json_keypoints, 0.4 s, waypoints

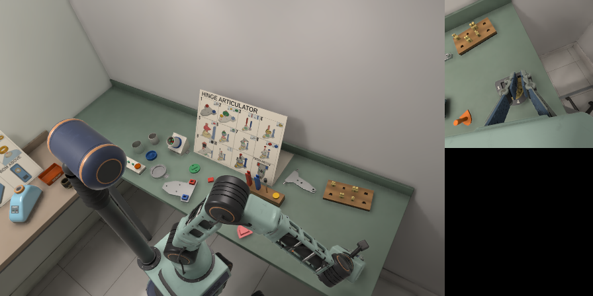R 420 -388 77, 60 4 -80, 7 -100 0, 12. Base. Camera -72 -551 1191, 36 58 -73, 72 -67 -18
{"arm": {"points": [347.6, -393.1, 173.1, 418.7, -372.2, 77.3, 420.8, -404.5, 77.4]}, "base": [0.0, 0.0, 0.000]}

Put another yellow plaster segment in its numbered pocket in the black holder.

{"arm": {"points": [347.6, -393.1, 173.1, 418.2, -364.7, 77.3, 421.3, -412.0, 77.4]}, "base": [0.0, -0.1, 0.000]}
